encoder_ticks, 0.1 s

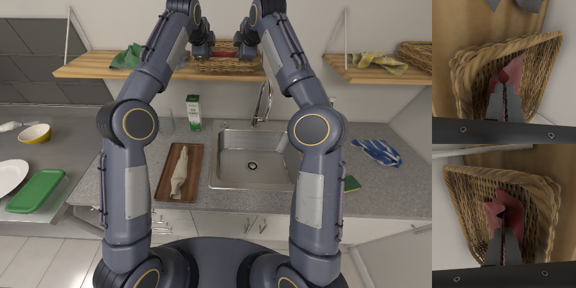R joints -22 48 16 22 -37 68 -76, 722 -50 478, 74 21 -64, -65 -1 -76, 3. L joints -22 46 7 25 -27 66 -78, 721 65 477, 74 -20 -64, 66 1 75, 3. Torso joints 591. Base. Head 3 48. Camera 53 4 693, 67 3 -74, 5 -100 0
1801,2598,2236,2303,1631,2822,1183,3,1794,2574,2126,2332,1739,2802,1165,3,591,0,0,2048,2082,2592

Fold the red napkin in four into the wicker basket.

1798,2592,2232,2304,1622,2773,1178,0,1789,2564,2120,2341,1727,2748,1160,3,591,0,0,2048,2082,2592
